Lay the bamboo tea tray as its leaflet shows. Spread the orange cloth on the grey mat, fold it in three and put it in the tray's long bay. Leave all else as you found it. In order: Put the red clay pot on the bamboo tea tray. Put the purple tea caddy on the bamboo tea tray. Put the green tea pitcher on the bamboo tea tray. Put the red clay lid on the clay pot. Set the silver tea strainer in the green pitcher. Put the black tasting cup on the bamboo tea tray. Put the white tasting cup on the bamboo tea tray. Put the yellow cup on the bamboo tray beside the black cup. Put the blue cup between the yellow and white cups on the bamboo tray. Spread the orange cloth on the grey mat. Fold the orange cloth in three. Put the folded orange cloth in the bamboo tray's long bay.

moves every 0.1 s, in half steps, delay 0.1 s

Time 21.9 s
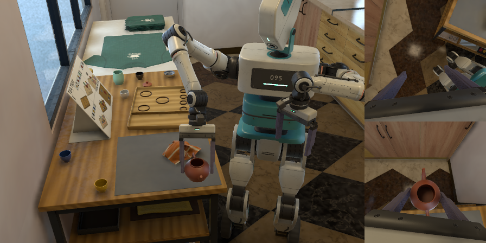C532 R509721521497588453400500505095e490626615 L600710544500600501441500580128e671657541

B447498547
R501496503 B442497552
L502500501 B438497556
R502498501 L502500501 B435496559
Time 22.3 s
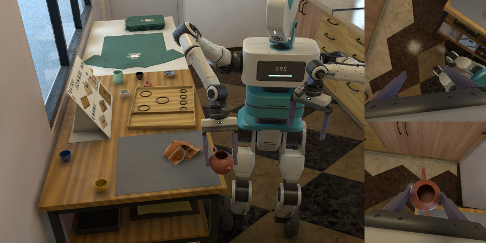C532 R533721532504588454400500491095e500626622 L619710568500600501429499571128e690657574

B433496561
B432496562
B432496562
B433496561
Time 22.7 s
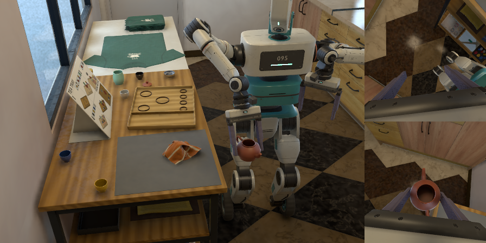C532 R561721550513588455404500472095e511625632 L639710602500600500417499556128e707657620

B436497558
B439497555
B444497551
R498500499 B450498546
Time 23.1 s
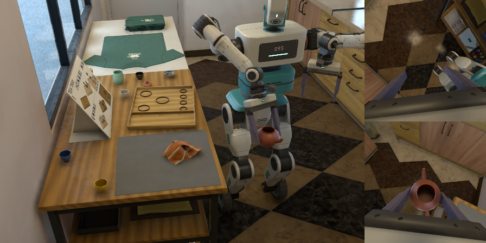C532 R583721572520588458410500456095e520625644 L651710637500600500409499541128e715657668

B457498539
B464499532
L499500497 B472499525
R498500499 B481500518
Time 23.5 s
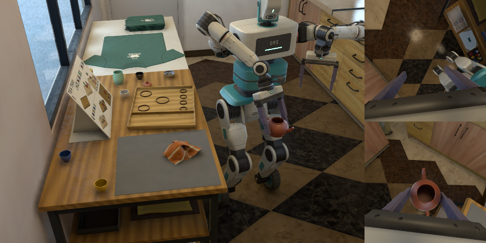C532 R595721588525588460416500446095e525625653 L655710660500600500405500530128e715657701

R496500498 L499500497 B490500510
L499502497 B495500502
B491500494
B480500488
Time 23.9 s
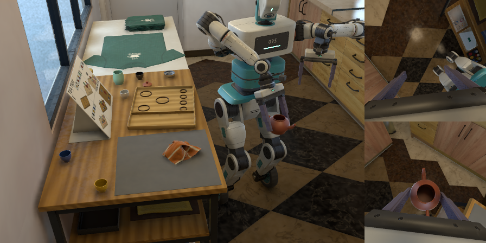C532 R597721592526588461417500444095e525625656 L655710665500600500404500528128e714657710

B468501481
B459501475
L497498501 B451501470
B444502467
